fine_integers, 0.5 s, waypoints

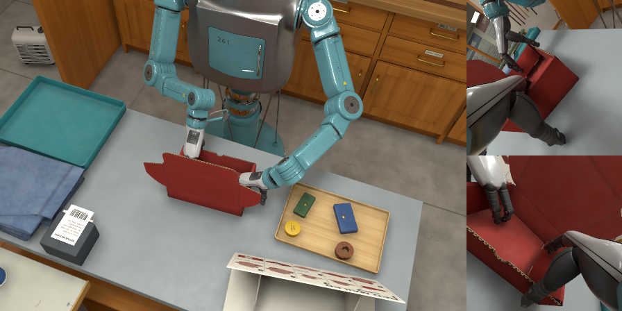R 514 -15 56, -1 -4 -100, 100 2 -1, 96, tips 15 -12 123, 21 104 125, 5 103 126. L 557 180 15, 17 -4 -99, 3 100 -4, 90, tips 16 5 124, 21 -98 126, 4 -102 125. Base. Camera 1305 331 1337, -55 -15 -82, -31 95 3
51360,-1502,5610,21818,22342,-549,9600,1481,-1248,12285,2076,10388,12484,527,10297,12587,55711,18048,1503,407,29722,-596,8980,1557,486,12406,2088,-9825,12620,433,-10164,12520,0,0,0

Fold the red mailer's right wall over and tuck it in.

51913,-2296,4546,21865,21870,-4306,8247,1539,-414,12510,2077,9818,12641,394,10115,12571,55531,18279,-203,492,29775,111,7502,1673,329,12458,2292,-9179,12757,444,-10187,12545,2,-15,-5
